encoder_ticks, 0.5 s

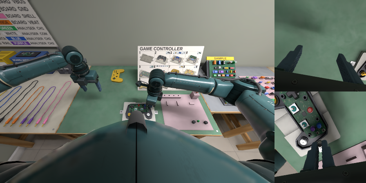R joints 65 31 -84 111 68 -91 6, 380 -82 66, 0 0 -100, 95 -30 0, 9. L joints 75 55 -81 105 81 -89 49, 447 256 129, 0 0 -100, -1 -100 0, 75. Torso joints 418. Base. Head 0 52. Camera 105 0 535, 62 0 -78, -1 -100 0
2791,2402,1095,3309,2823,1011,2116,9,2906,2676,1127,3248,2972,1033,2606,75,418,0,0,2048,2044,2635

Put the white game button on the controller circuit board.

2778,2371,1082,3276,2802,1027,2101,8,2906,2676,1127,3248,2972,1033,2605,75,418,0,0,2048,2044,2635
